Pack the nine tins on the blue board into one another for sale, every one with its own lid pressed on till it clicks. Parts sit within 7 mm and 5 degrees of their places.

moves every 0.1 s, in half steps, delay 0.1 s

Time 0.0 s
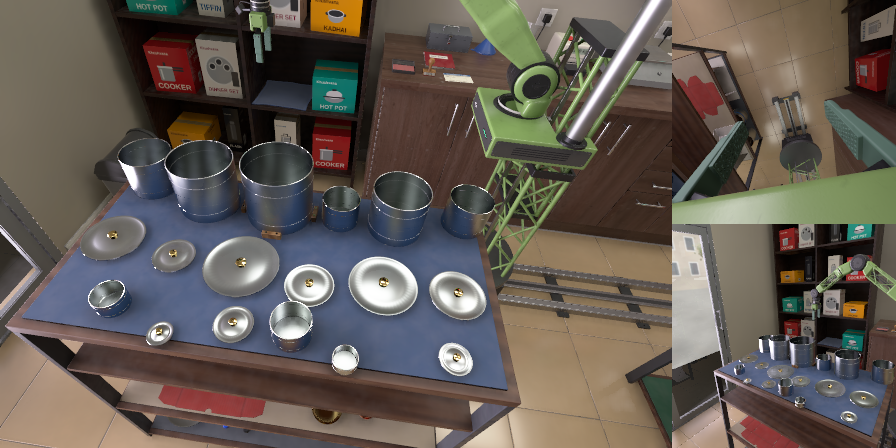C546 R439636582500600500512500599104e537512564

hold
B501500502
B505500508
B510500517
B516500526
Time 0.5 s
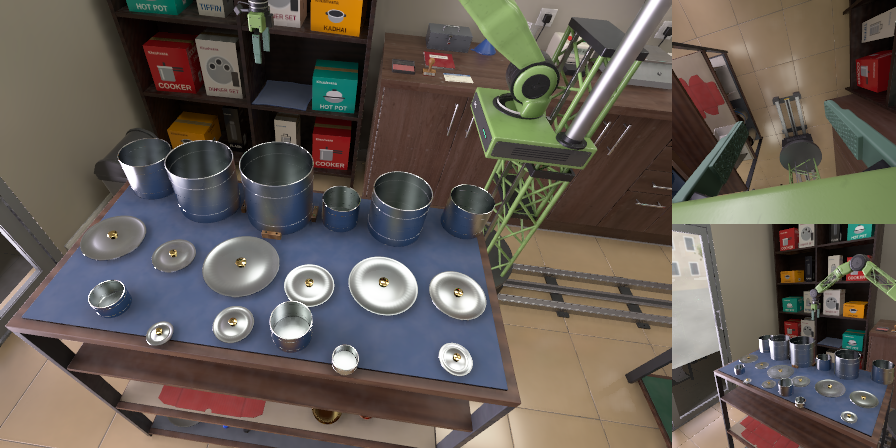C546 R438635580500600500511500599104e536512563

B521500534
B526499542
B531497549
B535496556
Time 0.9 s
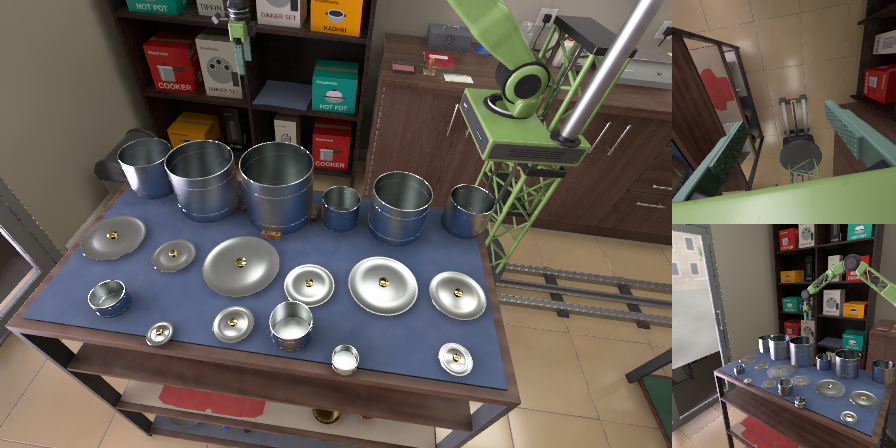C546 R425636552500600500500500600104e525512549

B540495562
B544492567
B547488572
B549485575
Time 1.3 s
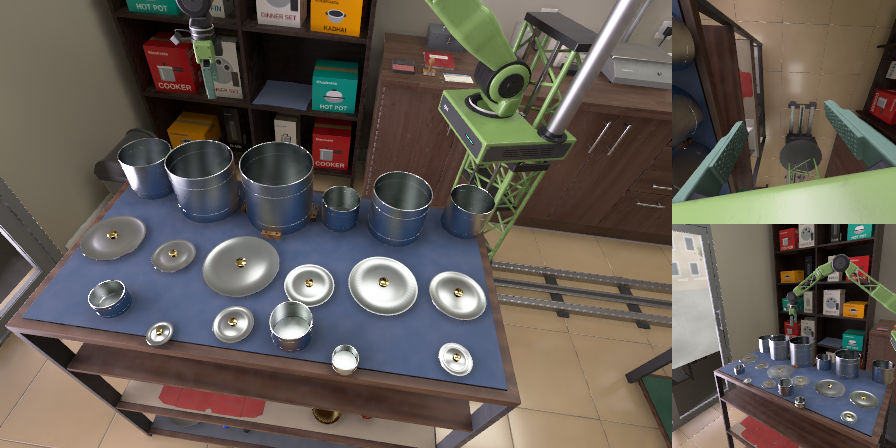C546 R409636507500600500480500598104e509512524

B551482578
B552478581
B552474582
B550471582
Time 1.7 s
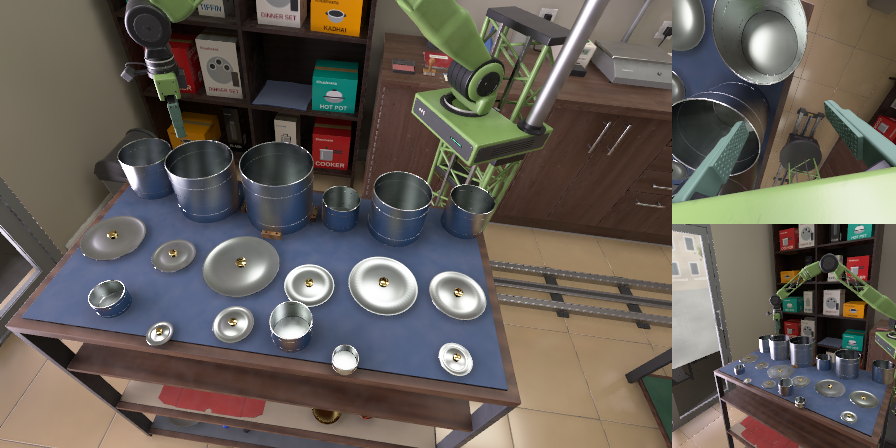C546 R400636452500600500457500590104e494512493

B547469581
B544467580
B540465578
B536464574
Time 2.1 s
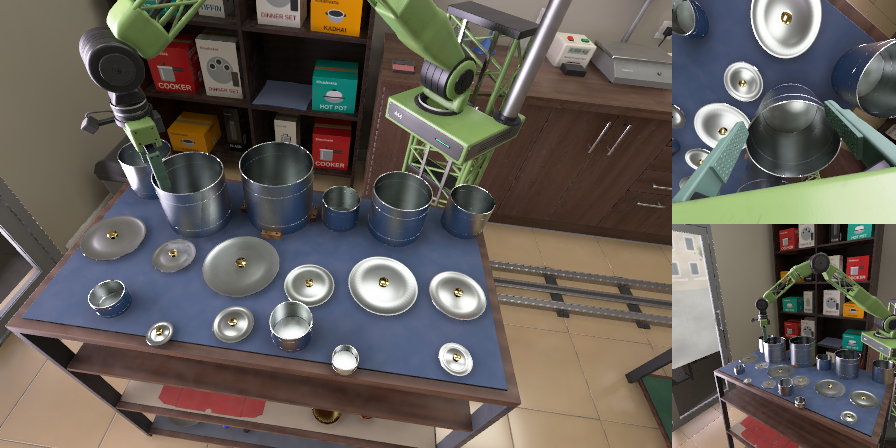C546 R405636402500600500437500577104e486512463

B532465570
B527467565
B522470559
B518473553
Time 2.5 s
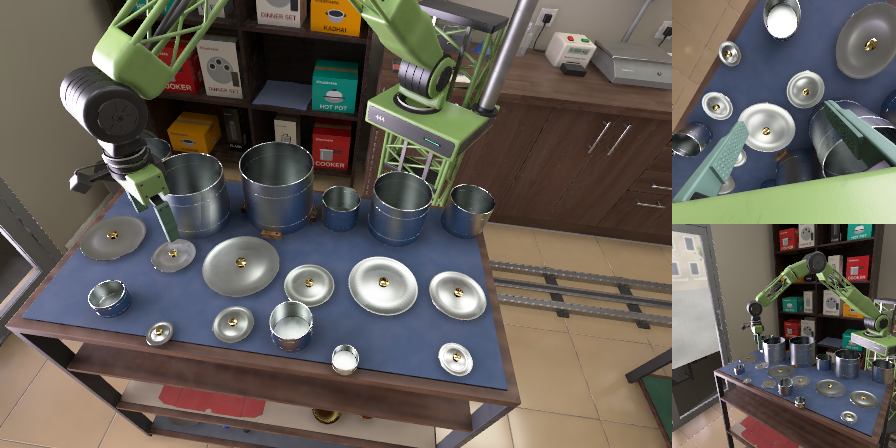C546 R420636366500600500422500563104e486512441

B515476546
B511479538
B508483530
B506488522
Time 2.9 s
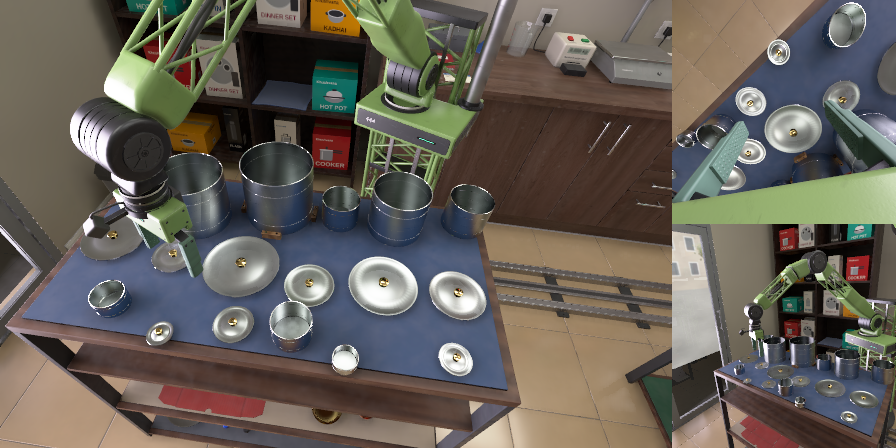C546 R434636347500600500414500552104e490512429

B503493514
hold
hold
hold
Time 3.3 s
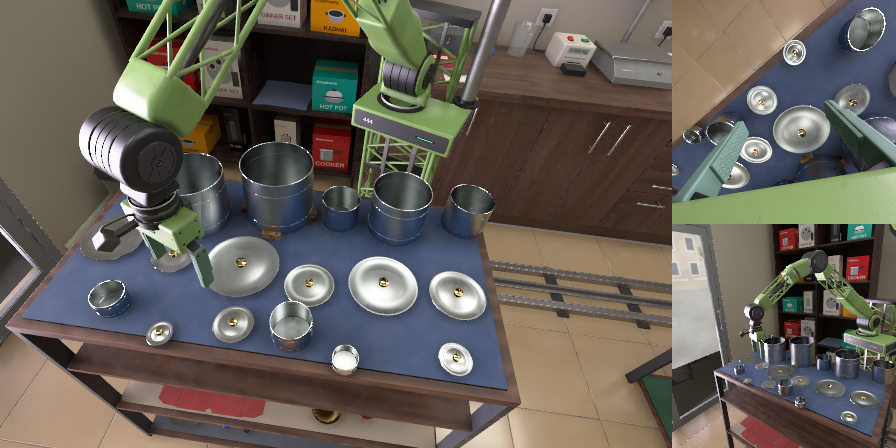C546 R438635343500600500413500549104e492512426

hold
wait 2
E492499
E470497
E438494
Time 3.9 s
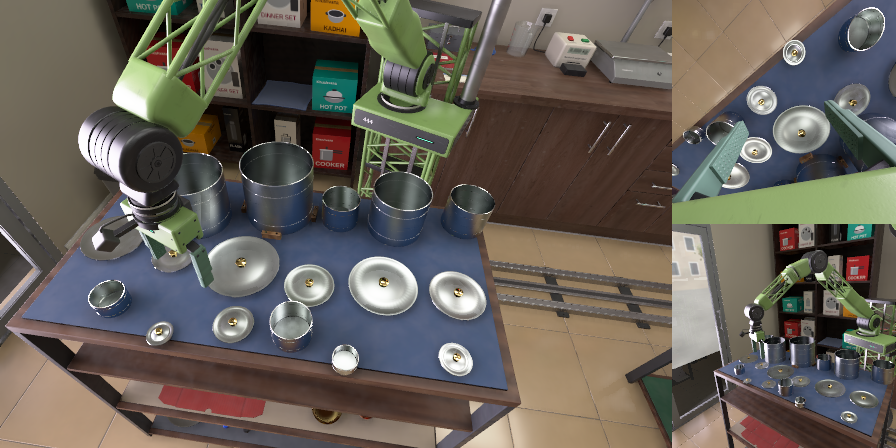C546 R438636343500600500413500549104e492512426

E405492
E380489
E369488
E372488
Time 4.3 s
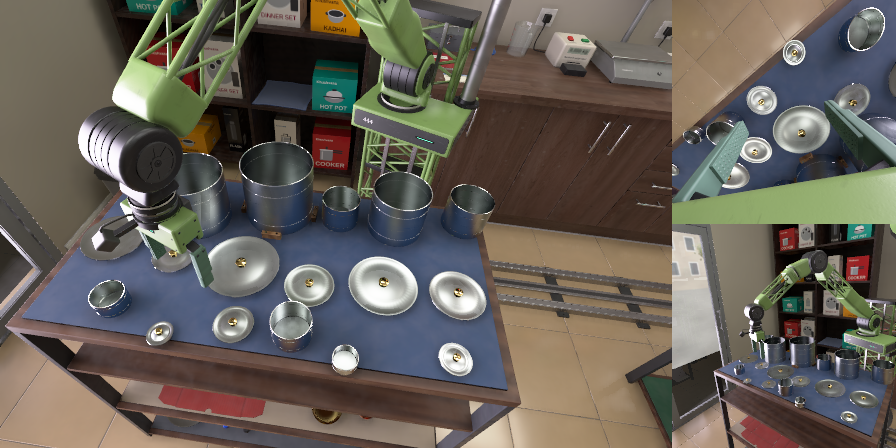C546 R438636343500600500413500549104e492512426

E391490
E423493
hold
hold
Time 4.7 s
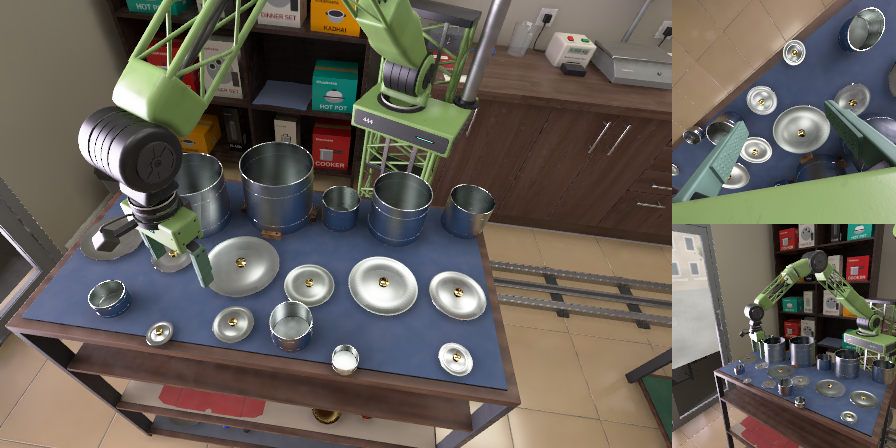C546 R438636343500600500413500549104e492512426

hold
hold
hold
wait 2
R497496500
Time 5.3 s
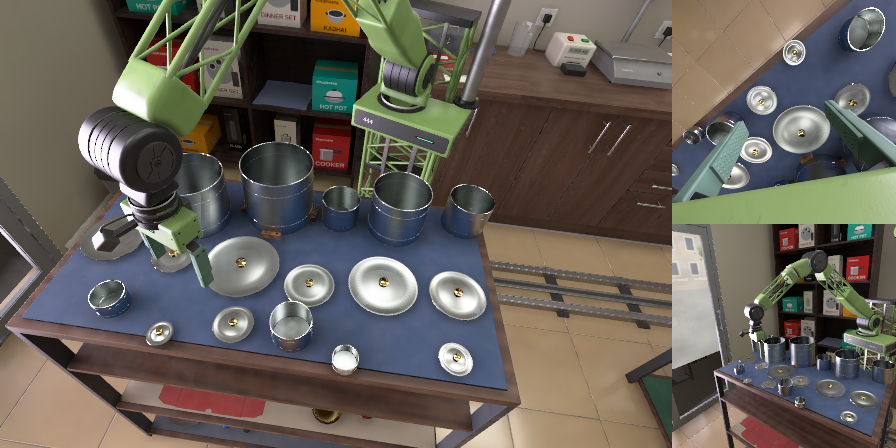C546 R438636343500600500413500549104e492512426

R495494497
R485510491
R477536488
R466564481
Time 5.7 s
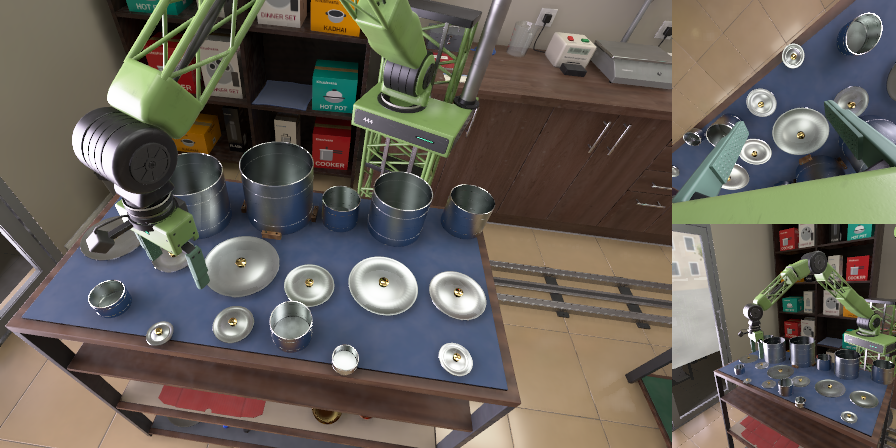C546 R436637342500600500413500549104e491513425

R460580476500500500460
R454590473500500500460
R452590473500500500460
R455582477498500501460
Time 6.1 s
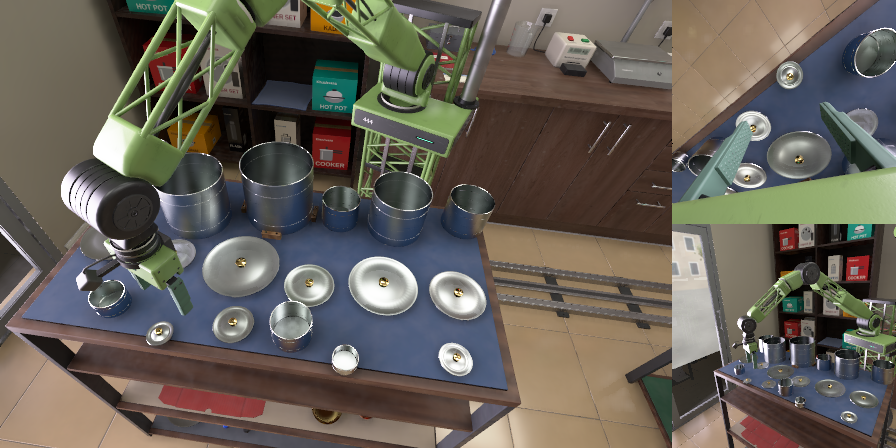C546 R427654336501600501413500549086e483527418

R462572479498500501460
R475550485498500501464
R484532490
R495512497
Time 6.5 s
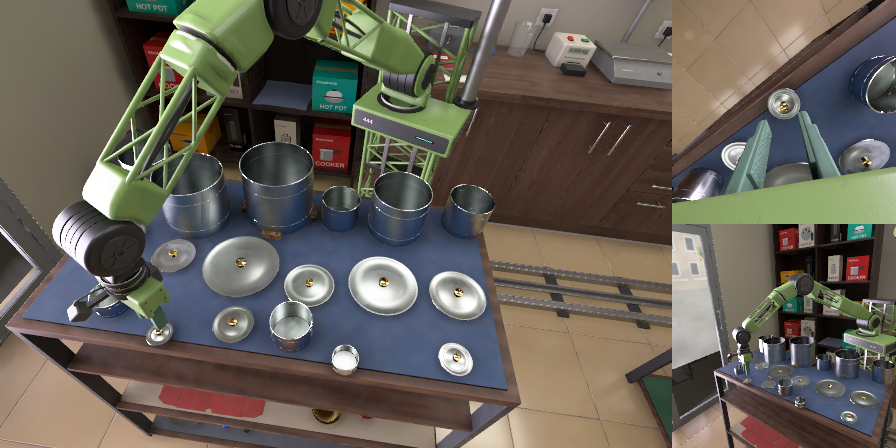C546 R420668332500600500413500549029e476542413

R499504498500500500500
hold
hold
R500506500
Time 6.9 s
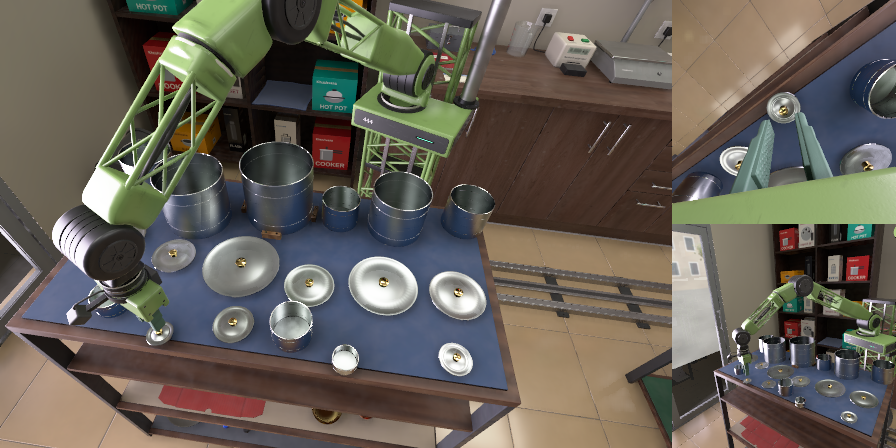C546 R419669332500600500413500549028e475544412

R499516498
R497532497
R497542497
R499542498
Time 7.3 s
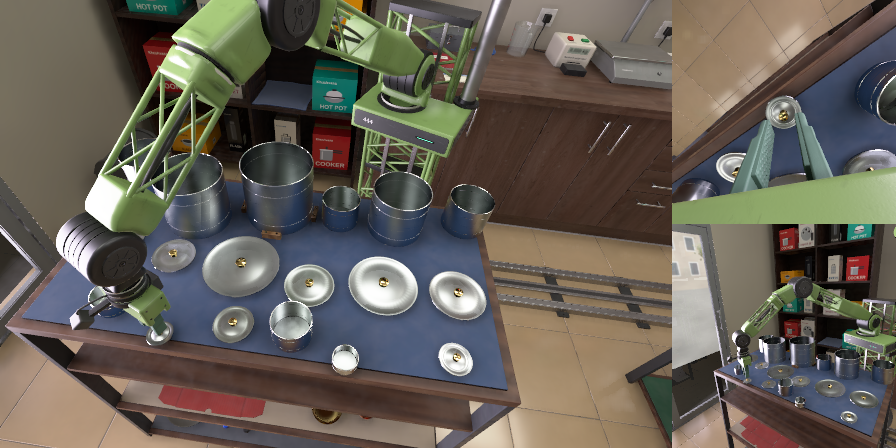C546 R419674332500600500413500549028e474546411

R500534500
R500524500
R500518500500500500485
R500512500
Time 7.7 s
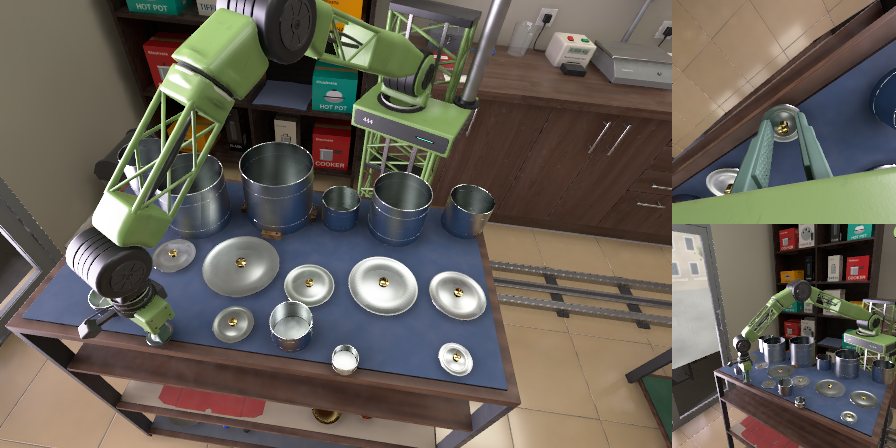C546 R419680331500600500413500549028e473551409

R500512500500500500475
hold
hold
hold
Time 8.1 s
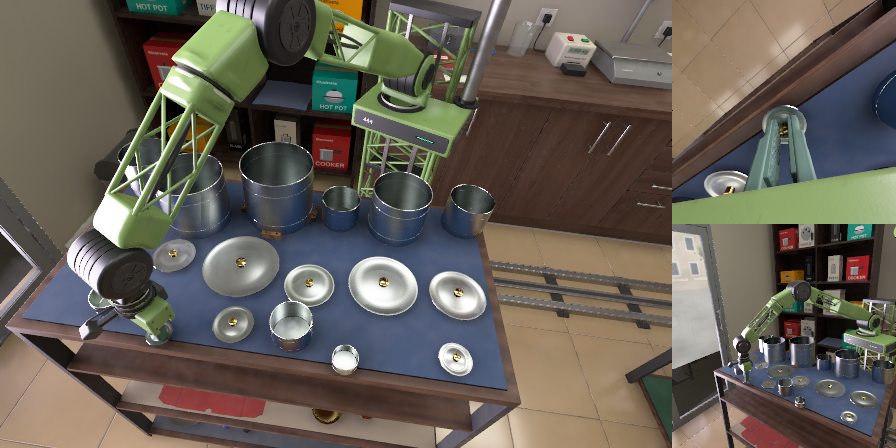C546 R419681332500600500413500549012e473551409

hold
hold
R500506500500500500510
R500506500500500500506
hold
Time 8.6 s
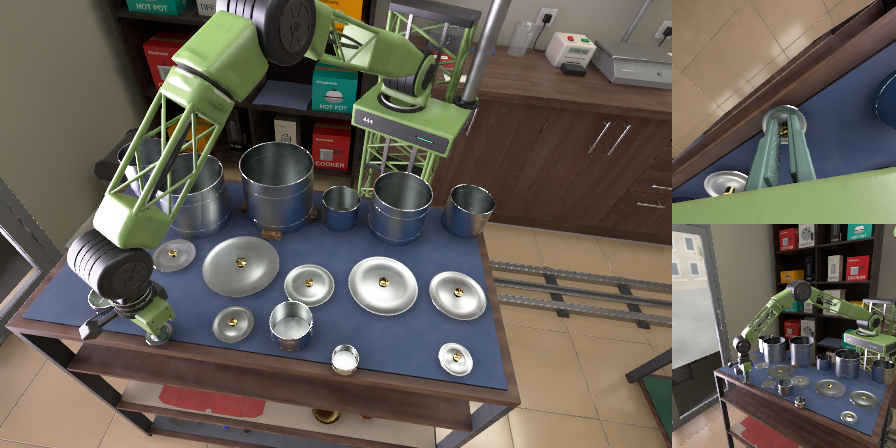C546 R419681332500600500413500549013e473551409

hold
R500504500
R500496500
R502480499
R500460500
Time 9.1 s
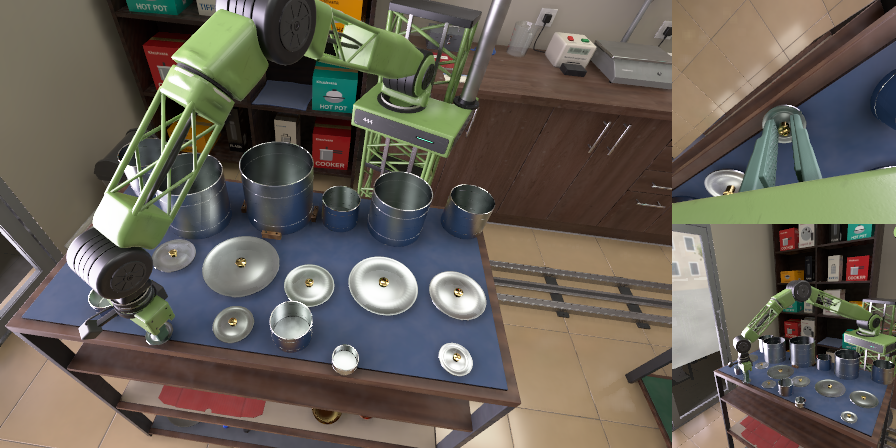C546 R419680332500600500413500549018e473551409

R500456500500500500511
R500468500
R499484498
hold
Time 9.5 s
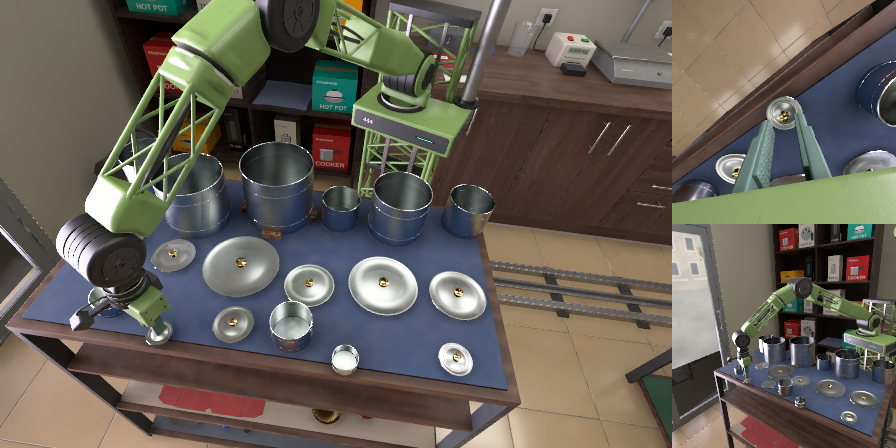C546 R419673331500600500413500549029e474546411

R500498500
hold
hold
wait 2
R498512501
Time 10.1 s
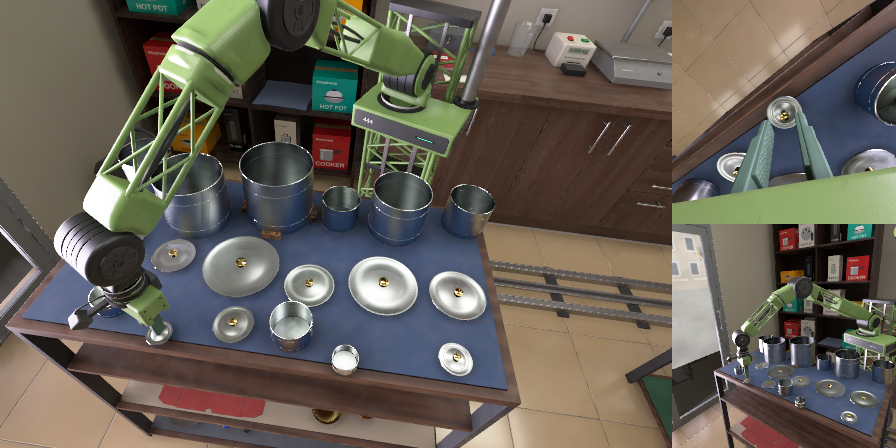C546 R419672331500600500413500549029e474546411

R498522501
R498534501
R498536501
R498532501
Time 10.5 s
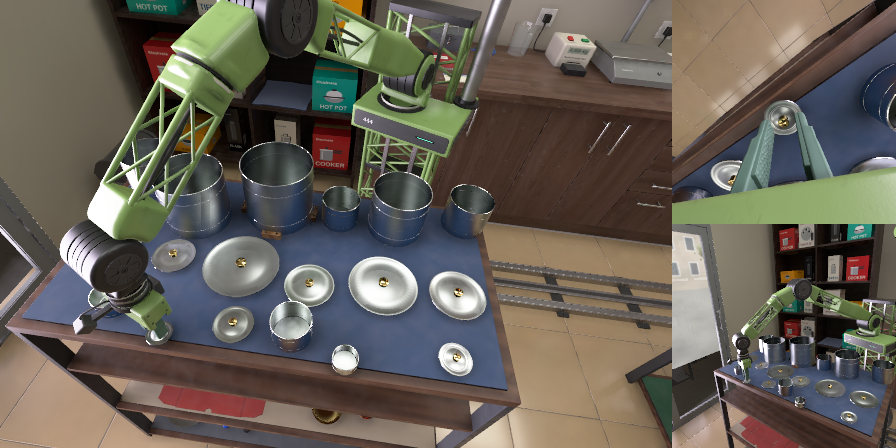C546 R419677332500600500413500549029e474548410

R500524500500500500485
R500514500
R500514500500500500490
R500512500500500500479
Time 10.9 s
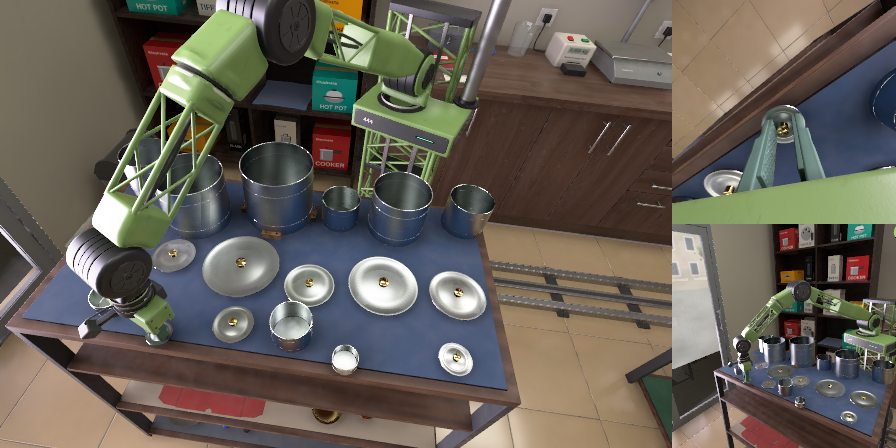C546 R419681332500600500413500549016e473551409

hold
hold
hold
hold
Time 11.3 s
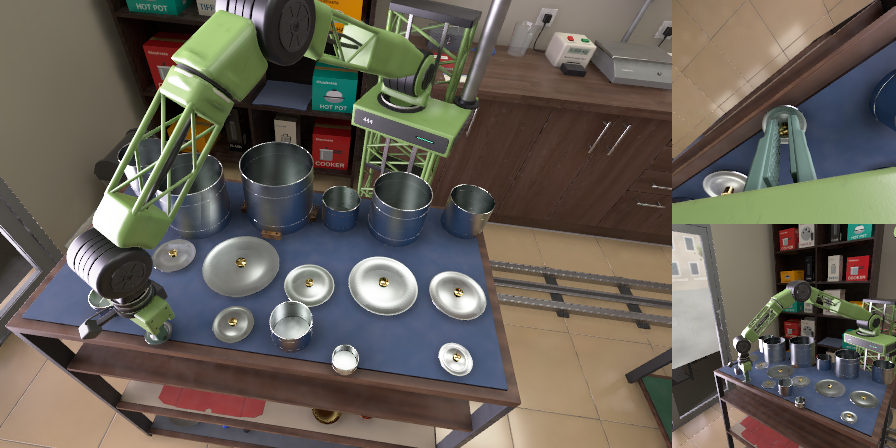C546 R419681332500600500413500549012e473551409

hold
hold
R499508498500500500510
R499508498500500500506
hold
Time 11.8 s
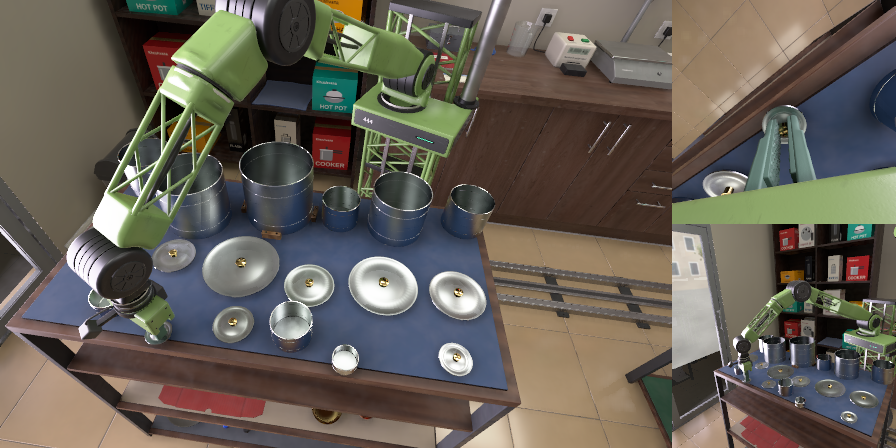C546 R418681332500600500413500549012e473551409

hold
R502506499
R502498499
R500482500
R500462500
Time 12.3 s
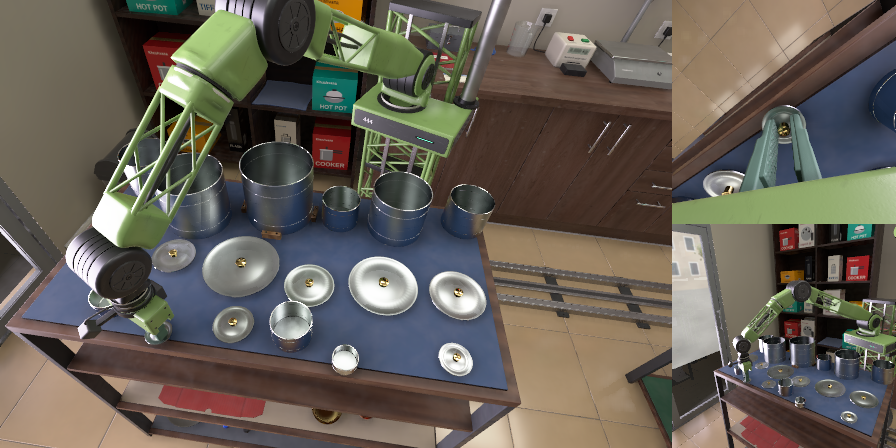C546 R418681332500600500413500549018e473551409

R500456500500500500511
R500468500
R500482500
hold
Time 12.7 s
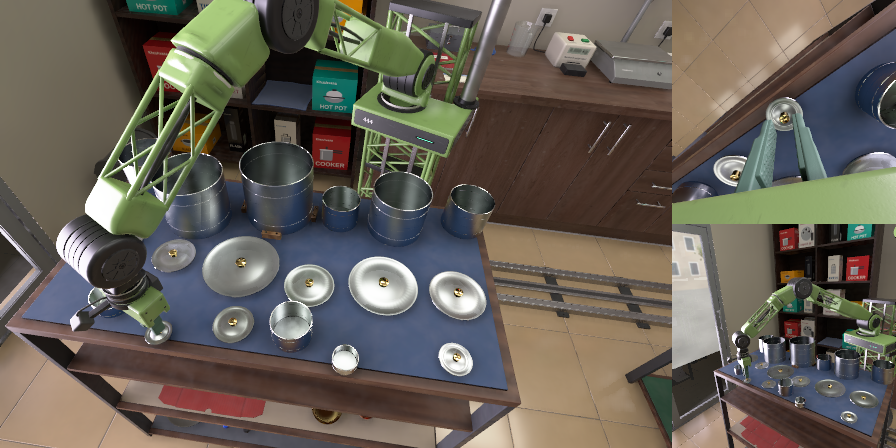C546 R419673332500600500413500549028e474547411

hold
hold
hold
hold
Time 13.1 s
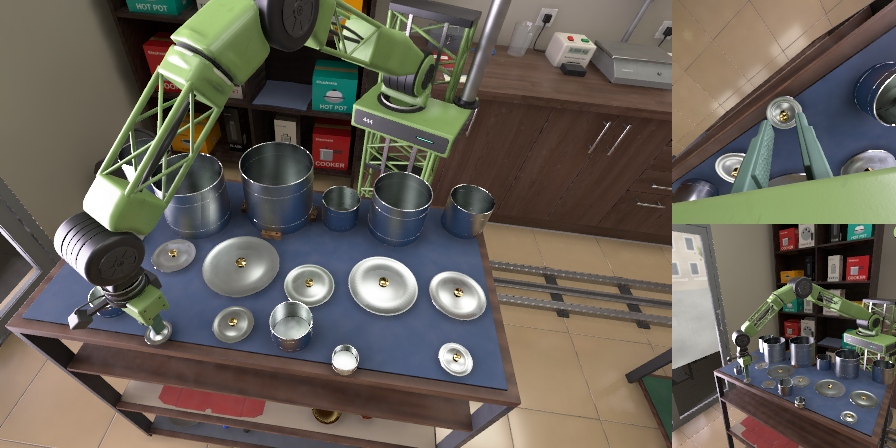C546 R418672332500600500413500549029e474546411

hold
R499510498
R497522500
R498534501
R498536501
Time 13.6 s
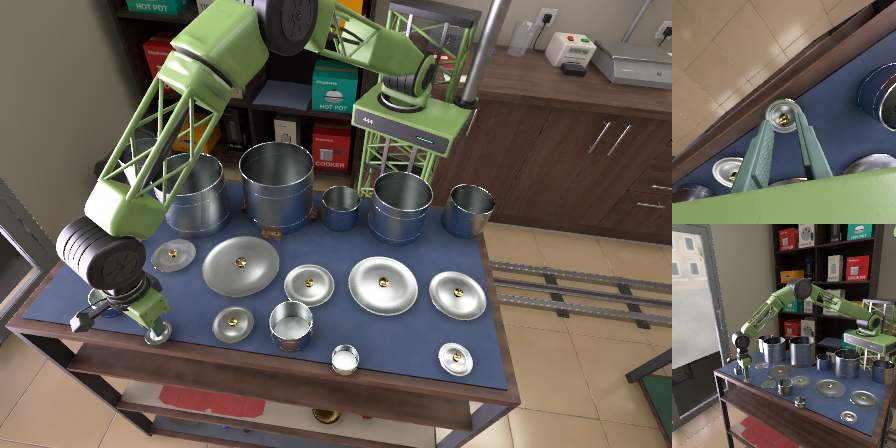C546 R418676332500600500413500549029e474548411

R500530500
R500522500498500501485
R500514500
R500512500
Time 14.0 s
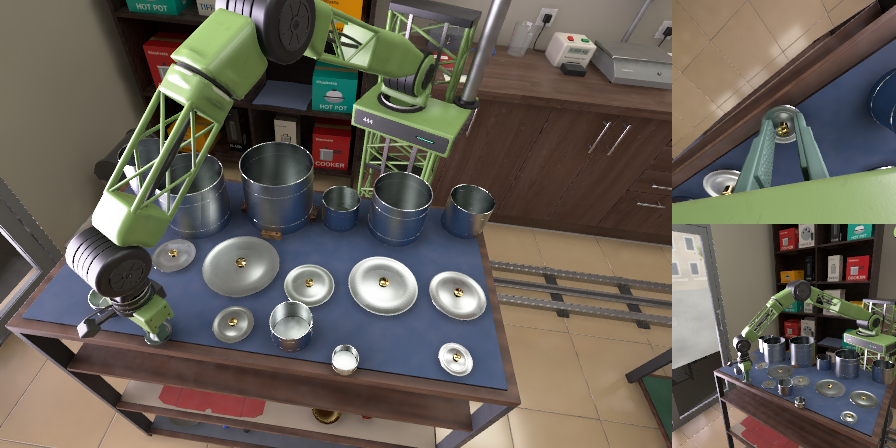C546 R418681332500600499413500549019e473551409

hold
R498510501500500500493
R498508501500500500493
R498508501500500500494
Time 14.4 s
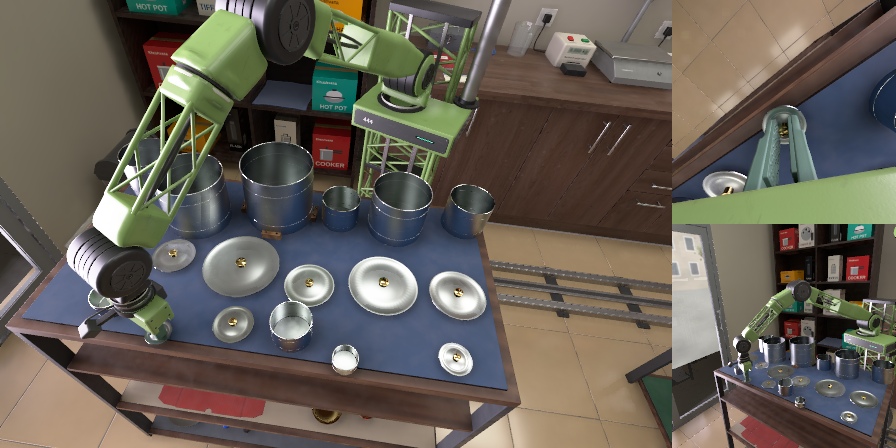C546 R418681332500600499413500549012e473551409

hold
hold
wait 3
R498508501500500500510
R498508501500500500506
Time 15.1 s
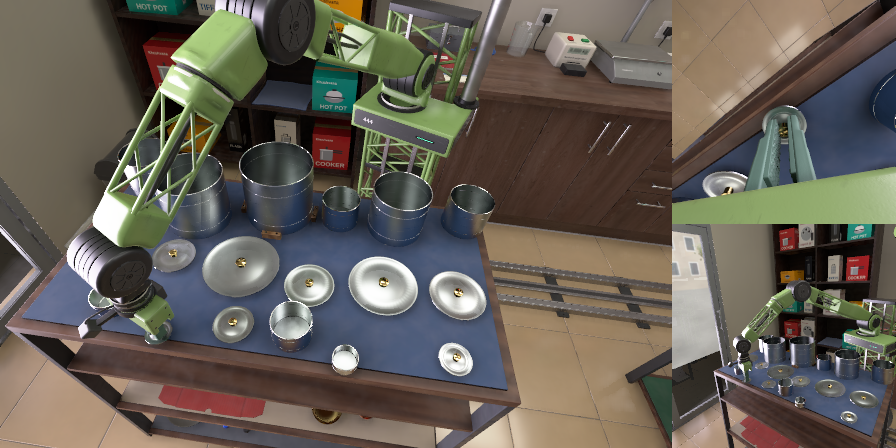C546 R418681332500600499413500549012e473551409

hold
R498510501
R498506501
R498498501
R498482501
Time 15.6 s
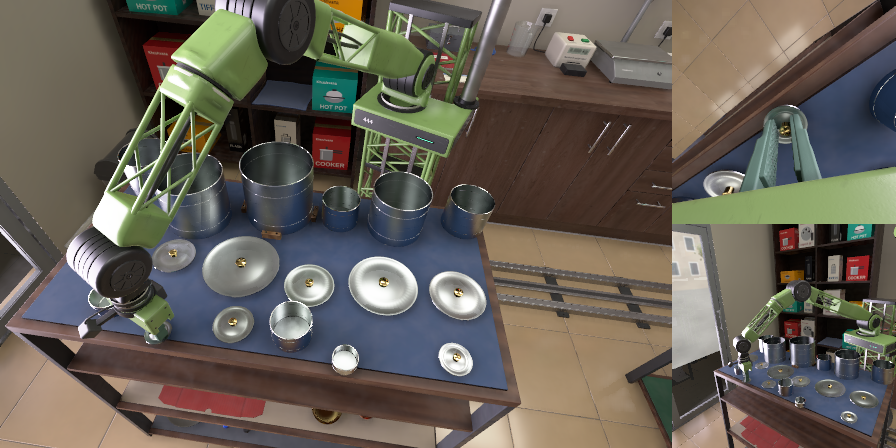C546 R418681332500600499413500549017e473551409

R498462501
R500456500500500500511
R500466500
R500484500
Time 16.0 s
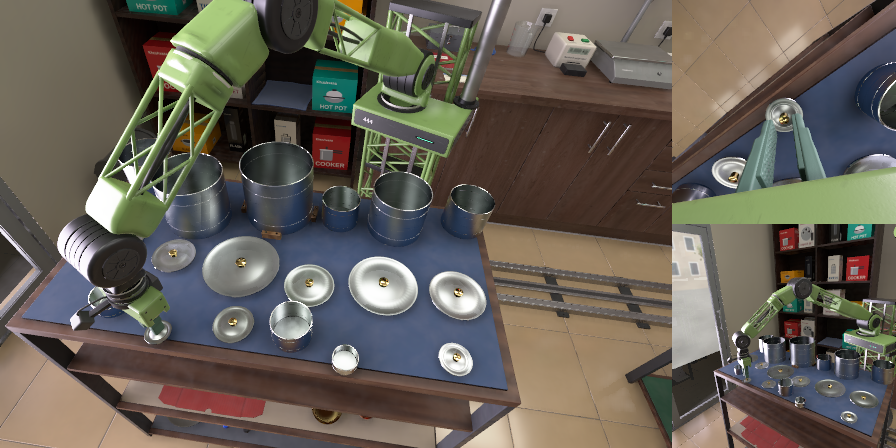C546 R418674332500600499413500549027e474547411

R500494500
hold
hold
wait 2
R499510498
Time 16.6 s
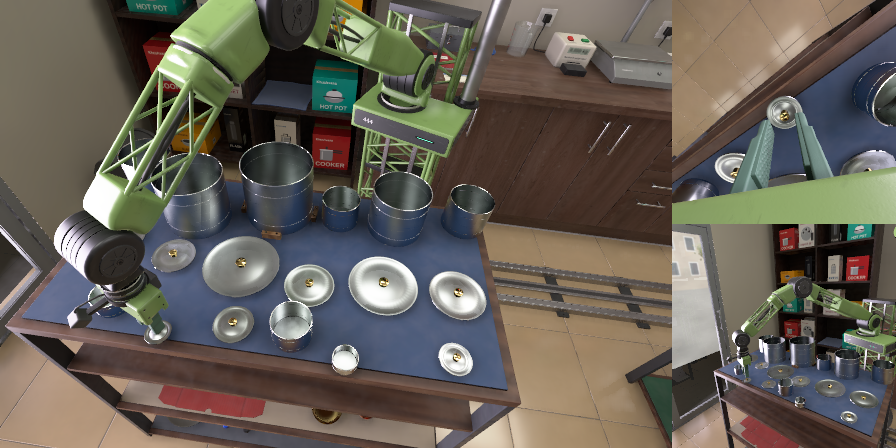C546 R418672332500600500413500549029e474546411

R497520500
R497532500
R498536501
R500532500
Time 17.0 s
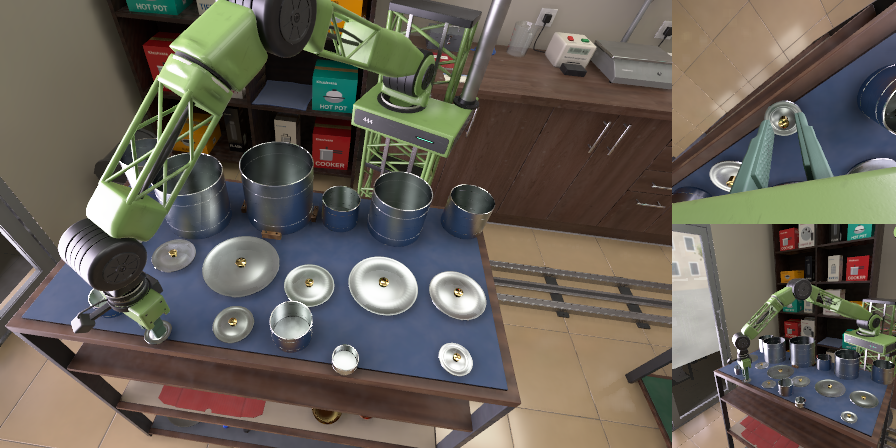C546 R418677332500600500413500549029e473548410

R500522500500500500485
R500514500
R500512500
R502510499500500500481
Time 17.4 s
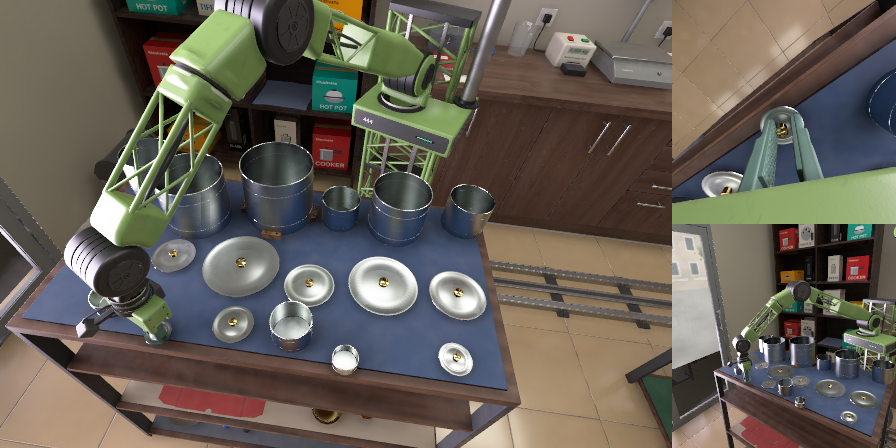C546 R418681332500600500413500549014e472551410

hold
hold
hold
hold
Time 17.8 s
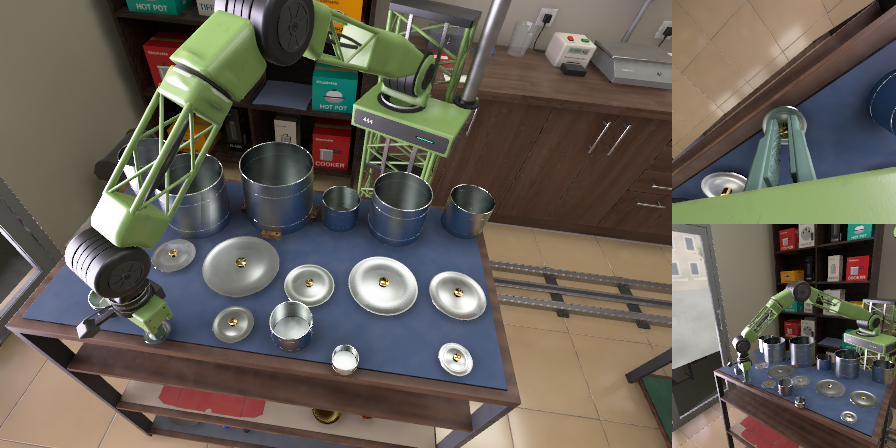C546 R418681332500600500413500549012e472552409

hold
R500494497
R503480497
R517462499
R537450501
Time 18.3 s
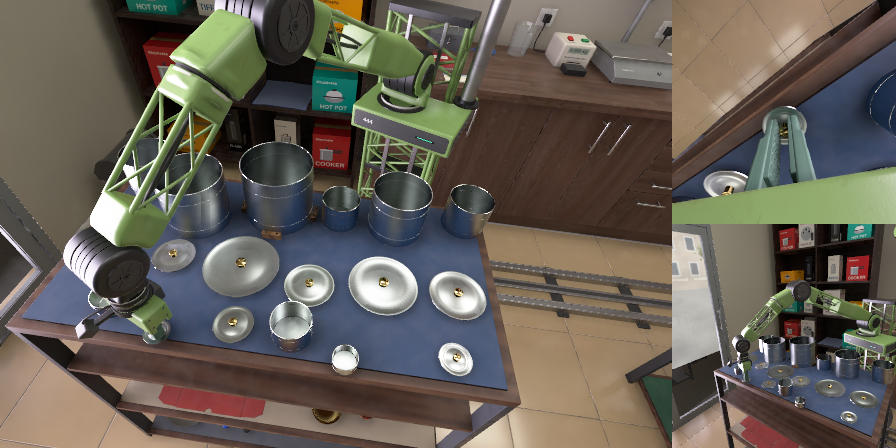C546 R418680332500600500413500549011e473550410

R567452497
R593460496
R603464496
R606462496
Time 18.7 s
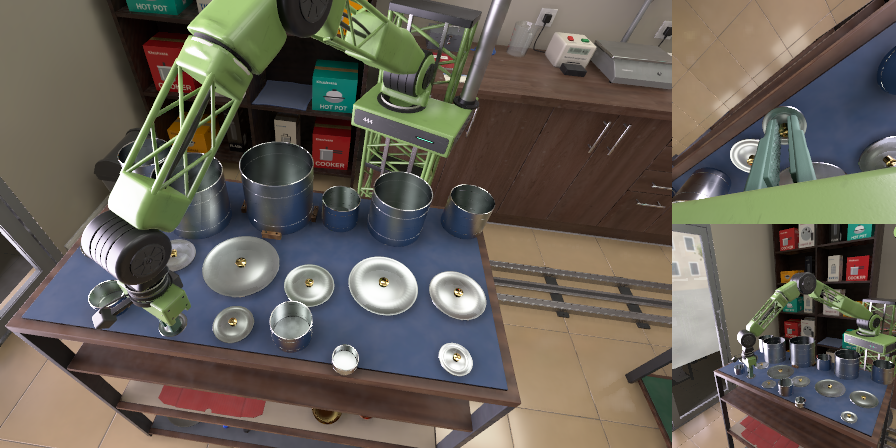C546 R431670331500600499413500549011e482539411

R606464496
R608466496
R608472496
R611478497
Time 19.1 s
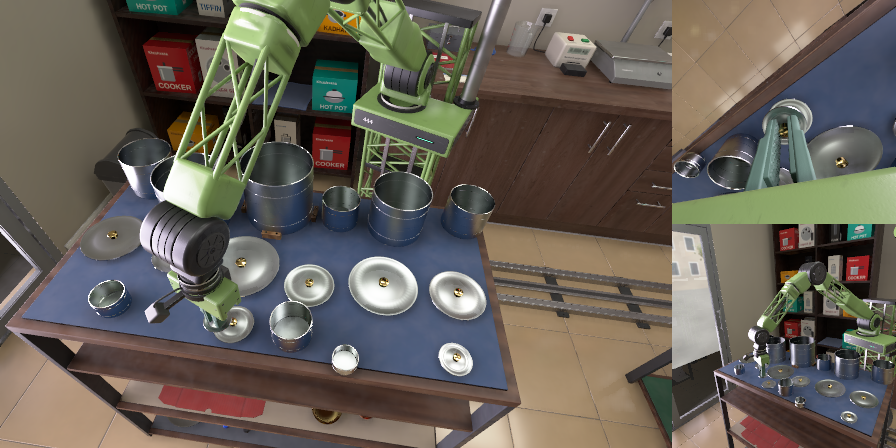C546 R455662330500600499413500549011e497526411

R611488497
R613496495
R613498495
R613500495
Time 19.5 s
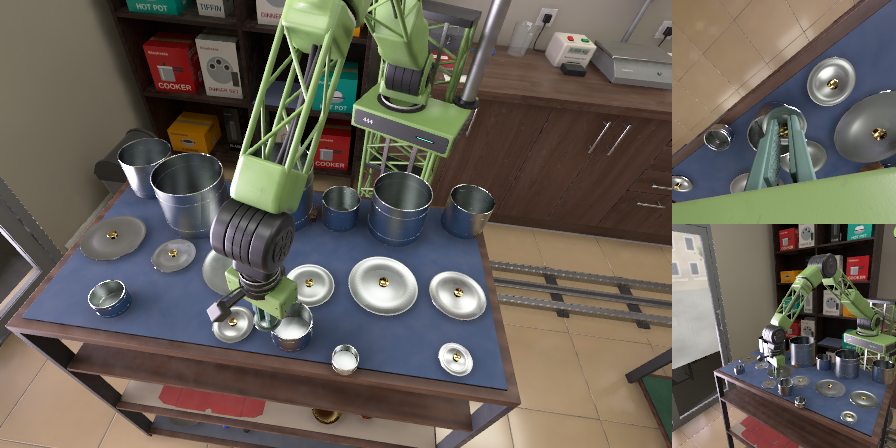C546 R479659330500600500413500549011e511519410

R608500496
R598504497
R574518496
R550534498
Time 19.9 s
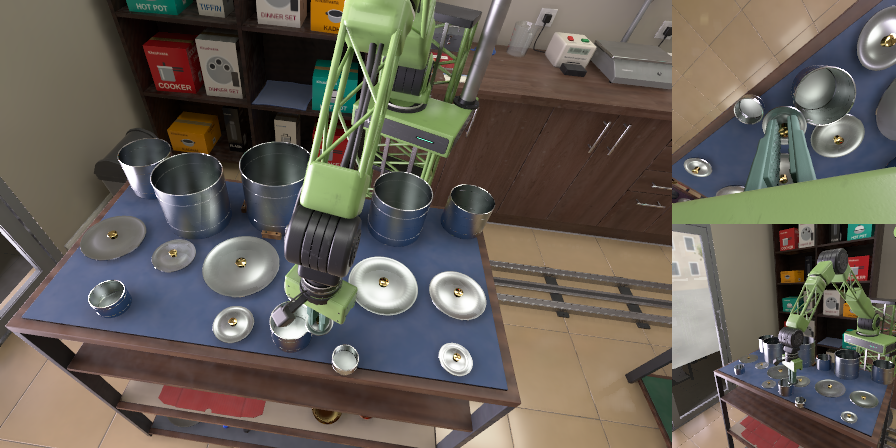C546 R502659329500600500413500549011e526515408

R522538498
R507530499
R500516500
R500506500
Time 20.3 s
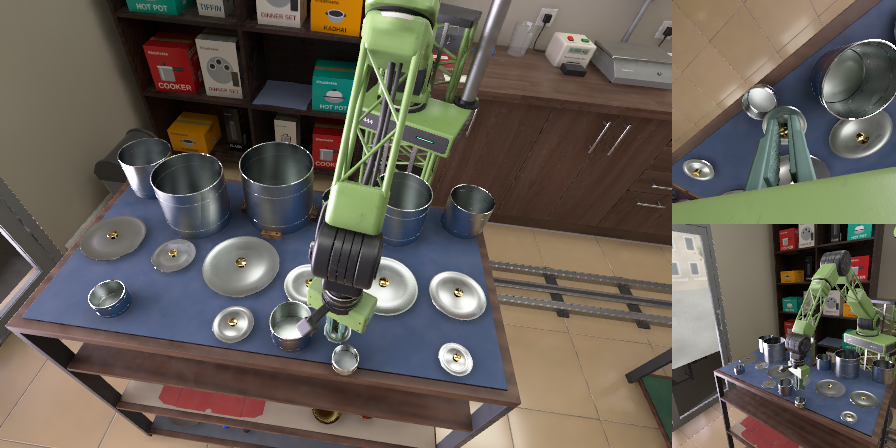C546 R509666328500600500413500549011e529518405

hold
hold
R505502491
R512502477
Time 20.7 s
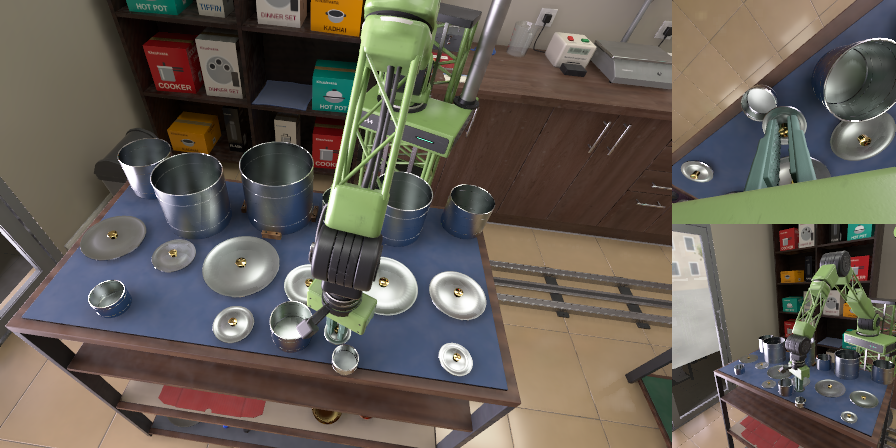C546 R509667328500600500413500549011e529518404

R519506464
R520510458
R514520470
R507530486
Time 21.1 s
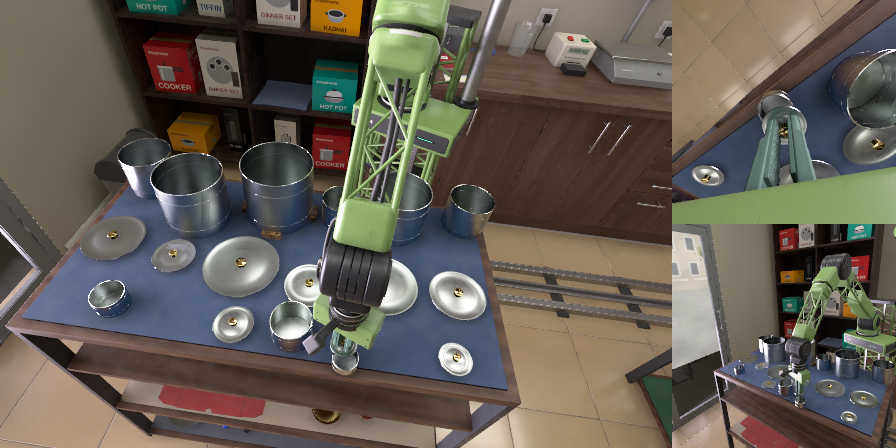C546 R512668322500600500413500549011e531523401

R502530496
R502526499
R501524502
R500524500
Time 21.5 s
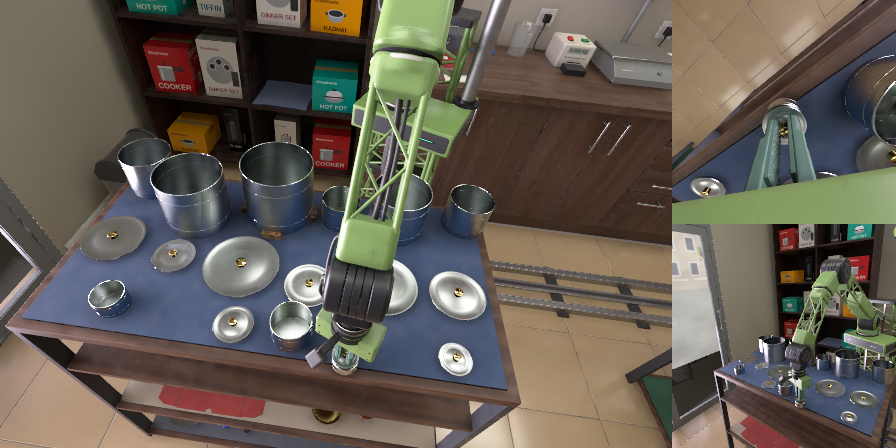C546 R513674320500600500413500549011e531527397

R500524500
R500534500
R500534500
hold
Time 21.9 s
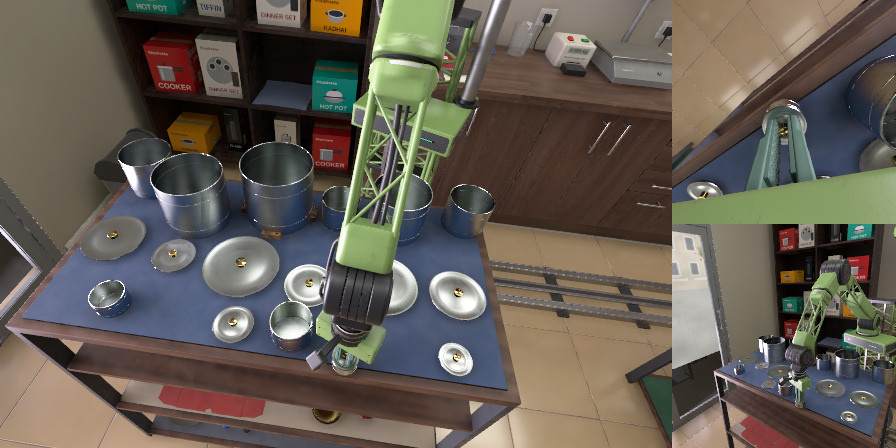C546 R513676320500600500413500549011e531528396

hold
R498522501
R498506501
R498478501
